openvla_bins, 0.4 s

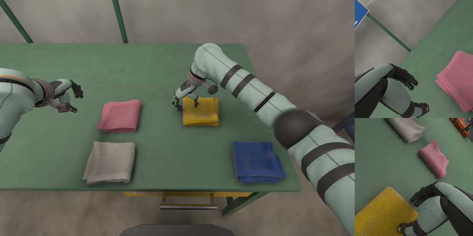R 39 -43 637, 26 58 77, -97 16 21, 46, tips 12 10 104, 18 68 106, 4 69 105. L -307 -48 525, 0 48 88, 0 88 -48, 39, tips 13 -14 104, 18 -65 105, 4 -65 105. Base. Head 0 45. Camera 1342, 0 -60 -80

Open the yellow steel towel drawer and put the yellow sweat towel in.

128 134 137 128 128 128 144 128 128 128 128 128 128 128 128 128 128 128 128 128 128 128 123 128 128 128 128 128 128 128 128 128 128 128 128 128 128
